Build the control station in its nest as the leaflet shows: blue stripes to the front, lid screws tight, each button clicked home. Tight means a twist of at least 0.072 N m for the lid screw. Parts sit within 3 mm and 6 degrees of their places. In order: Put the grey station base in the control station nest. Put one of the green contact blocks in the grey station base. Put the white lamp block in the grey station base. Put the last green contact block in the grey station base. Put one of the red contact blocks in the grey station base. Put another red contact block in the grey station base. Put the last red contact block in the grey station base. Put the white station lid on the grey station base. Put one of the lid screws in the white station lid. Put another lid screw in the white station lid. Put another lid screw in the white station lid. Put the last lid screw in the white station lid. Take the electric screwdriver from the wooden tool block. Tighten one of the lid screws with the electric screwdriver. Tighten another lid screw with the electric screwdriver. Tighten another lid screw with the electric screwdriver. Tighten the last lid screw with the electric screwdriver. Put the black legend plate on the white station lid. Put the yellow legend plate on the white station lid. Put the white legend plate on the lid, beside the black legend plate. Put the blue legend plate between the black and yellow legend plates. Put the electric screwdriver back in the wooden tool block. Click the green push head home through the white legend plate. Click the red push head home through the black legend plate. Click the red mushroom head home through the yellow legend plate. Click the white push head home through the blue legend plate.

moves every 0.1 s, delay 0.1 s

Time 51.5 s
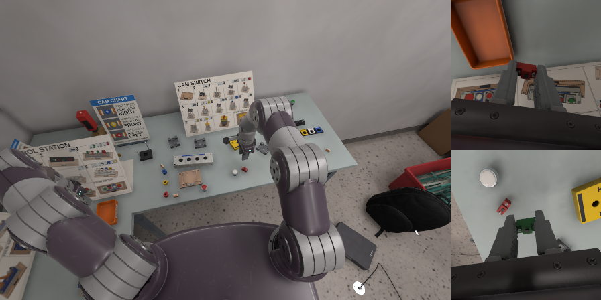C556 R519709381499600500470500595027e526595340 L347709324499600500401499512027e381595299

R555499501500502499500 L551488513500519499500
R555504499500502499500 L553491514500519499500
R555506498500502499500 L555494514500519499500
R556506497500502499500 L556498514500519499500
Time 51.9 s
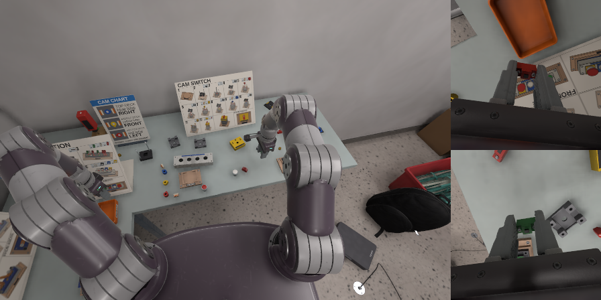C556 R541708382499600500473500596027e540594340 L368704329499600500408499539027e392585305

R555506496500503499500 L556501514500518499500
R552506496500503499500 L556503515500517499500
R546506496 L555505515500515499500
R535504497500501499500 L555506515500512499500
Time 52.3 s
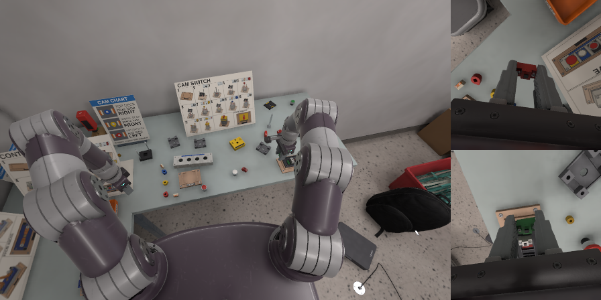C556 R564711381499600499477501597027e554598339 L391704335500600500422500562027e406582313

R523502498500502499500 L555506515500510499500
R512501499 L555506515501509499500
L555506515501508499500
L555506515500506499500
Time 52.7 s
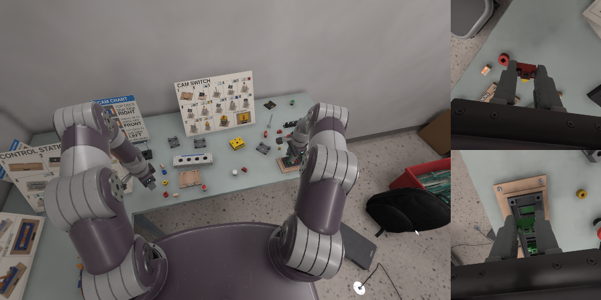C556 R574712380500600499479501598027e560600338 L414706342499600500432500574027e421583320

L555505515500505499500
L555505516501504499500
L555505516501503499500
L555505515500502499500
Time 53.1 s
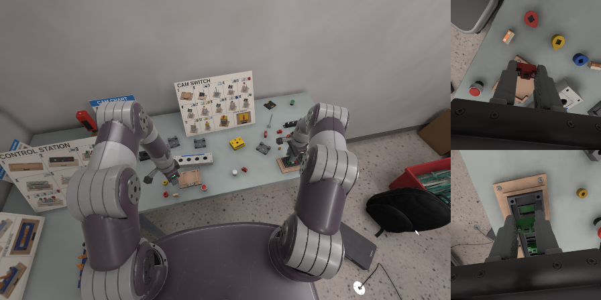C556 R574712380500600499479501598027e560601338 L437709348499600500438500579027e438585325

L554504516500502499500
L552504515
L548504513
L537503510
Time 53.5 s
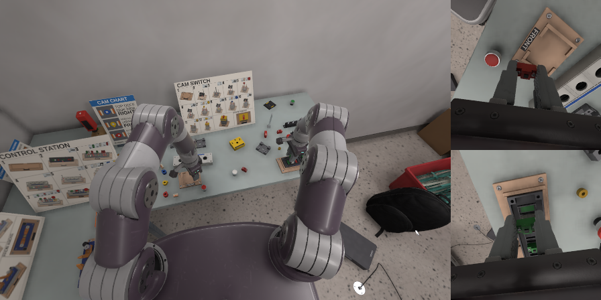C556 R574713380500600499479501598027e560601338 L460711355499600500440500580027e455590326

L524502507
L512500503
hold
hold
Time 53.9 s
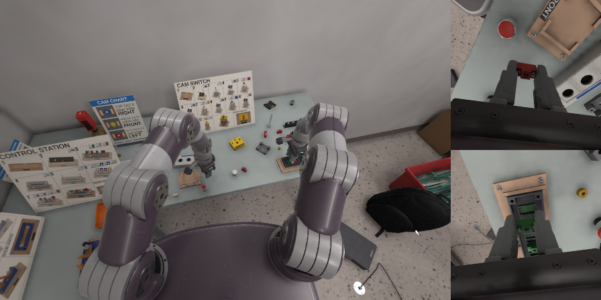C556 R574713380500600499479501598027e560600338 L471712358500600500440500580027e462593326

hold
hold
hold
L498500499
R498498498 L497500499
